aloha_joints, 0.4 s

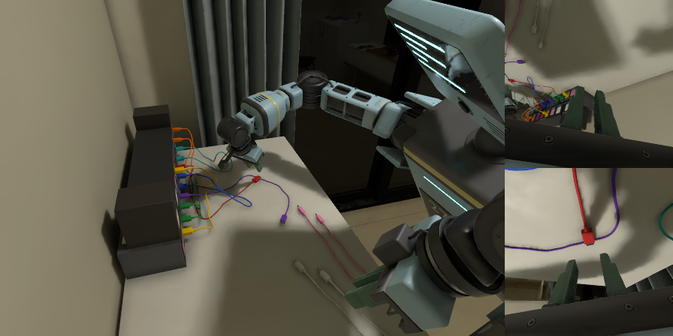R joints 139 62 -117 90 90 -107 164, 461 -499 854, -38 -33 -86, 65 -76 0, 32. L joints 132 48 -61 112 -77 91 -165, 488 159 1092, 30 -41 -86, 80 60 -1, 14. Torso joints 323. Base. Camera 667 344 1433, -19 -81 -56, -97 24 -2
[2.305, 0.836, -1.073, 1.948, -1.348, 1.581, -2.873, 0.13, 2.434, 1.075, -2.050, 1.563, 1.574, -1.864, 2.871, 0.29, 0.323, 0.000, 0.000, 0.000]

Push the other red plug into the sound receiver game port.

[2.305, 0.836, -1.073, 1.948, -1.348, 1.581, -2.873, 0.13, 2.344, 1.080, -2.055, 1.539, 1.547, -1.782, 2.888, 0.29, 0.323, 0.000, 0.000, 0.000]
